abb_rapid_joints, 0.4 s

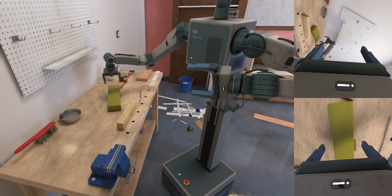R joints 14 49 89 39 -107 108, 498 -600 158, -7 -16 -98, -93 37 0, 110. L joints 1 78 128 -39 30 50, 485 259 480, 45 -88 -13, 37 5 93, 110. Torso joints 926. Camera 909 652 737, -44 -75 -50, -85 52 -3
T_ROB_R: MoveAbsJ [14.4,48.9,89.5,38.9,-107.4,108.5], vmax, fine, tool0;
T_ROB_R: g_MoveTo 110.0;
T_ROB_L: MoveAbsJ [0.8,78.5,127.7,-38.8,29.7,50.5], vmax, fine, tool0;
T_ROB_L: g_MoveTo 110.0;
Set_torso [926.1];

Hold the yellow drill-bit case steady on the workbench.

T_ROB_L: MoveAbsJ [-3.2,59.4,123.2,-12.8,11.3,60.5], vmax, fine, tool0;
